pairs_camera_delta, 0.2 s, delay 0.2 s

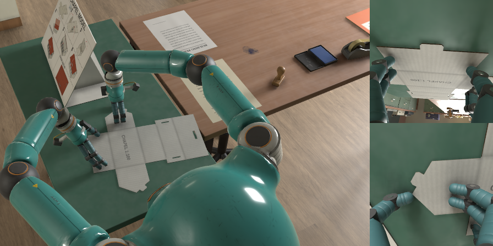R -239 -31 1541, -3 71 70, 27 68 -68, 53, tips 0 -36 132, 12 34 133, -12 34 133. L -283 83 1416, 46 52 72, -24 -70 67, 118, tips 0 68 146, 12 -67 147, -12 -67 146. Base. Camera 1993, 5 -67 -75

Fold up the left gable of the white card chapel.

R: position x=+0 y=+0 z=-4 rotation rx=-2.9 ry=-0.2 rz=-0.1 grip=+1 thumb thumb_x=+0 thumb_y=-1 thumb_z=+1 index index_x=+0 index_y=+0 index_z=+0 middle middle_x=+0 middle_y=+0 middle_z=+0 | L: position x=+0 y=+6 z=+6 rotation rx=-0.4 ry=+0.0 rz=+0.0 grip=+2 thumb thumb_x=+0 thumb_y=+1 thumb_z=-1 index index_x=+0 index_y=+1 index_z=+1 middle middle_x=+0 middle_y=+0 middle_z=+0 | base forward=+0 left=+0 turn_left=+0.0
